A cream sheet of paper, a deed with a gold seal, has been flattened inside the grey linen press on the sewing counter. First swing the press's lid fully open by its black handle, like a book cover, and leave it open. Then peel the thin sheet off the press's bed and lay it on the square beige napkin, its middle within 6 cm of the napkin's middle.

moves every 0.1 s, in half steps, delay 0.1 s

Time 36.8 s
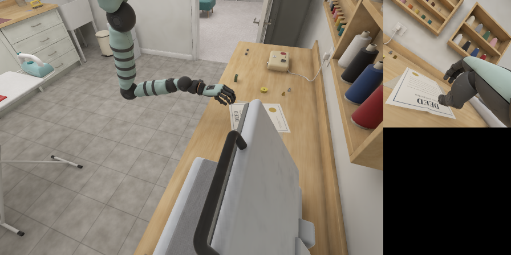C547 R542655442567571477566429474039t515520624i523574626m505574625r487574622l466575609e410658472

R487422506
R490434503
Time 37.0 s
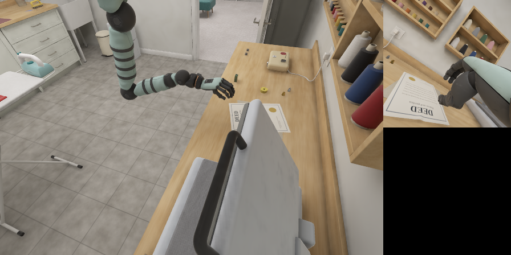C547 R540646443567571477566429474040t515520624i523574626m505574625r487574622l466575609e410658471

R492454502
R496474500
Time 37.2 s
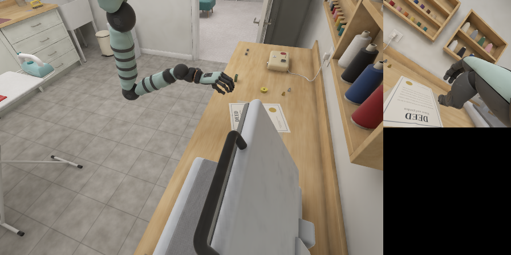C547 R539639443567571477566429474040t515520624i523574626m505574625r487574622l466575609e412658471

hold
hold
